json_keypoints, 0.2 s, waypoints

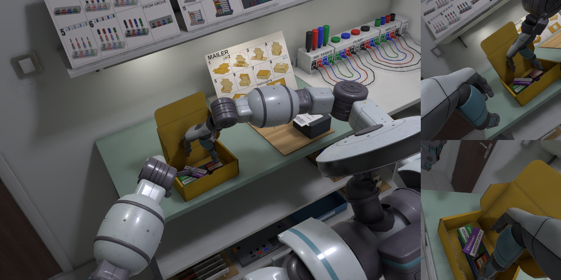R 782 163 913, 3 -4 -100, 82 57 0, 105, tips 21 -6 154, 30 117 157, 6 121 155. L 640 360 991, 19 -3 -98, -98 8 -19, 46, tips 22 -25 153, 30 -91 155, 6 -91 154. Base. Camera -228 524 1879, 71 -29 -64, -46 -88 -11
{"right": {"points": [778.4, 168.3, 1032.4, 731.0, 127.4, 912.5, 833.5, 198.6, 912.6], "thumb": [21.3, -5.9, 153.6], "index": [29.8, 117.3, 157.0], "middle": [5.9, 121.4, 154.8]}, "left": {"points": [617.3, 364.5, 1109.1, 607.2, 363.2, 985.0, 671.8, 357.6, 997.4], "thumb": [21.9, -24.5, 153.3], "index": [29.9, -90.9, 154.6], "middle": [6.1, -90.9, 154.5]}, "base": [0.0, 0.0, 0.000]}

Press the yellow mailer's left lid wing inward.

{"right": {"points": [787.0, 128.6, 1017.5, 731.7, 93.4, 899.2, 838.9, 157.3, 895.9], "index": [29.4, 123.0, 155.1], "middle": [5.9, 121.3, 154.7]}, "left": {"points": [635.2, 371.5, 1104.0, 633.8, 366.2, 980.6, 688.4, 352.0, 994.3], "thumb": [20.9, -28.5, 153.3], "index": [29.9, -85.9, 154.6], "middle": [6.1, -85.9, 154.5]}}
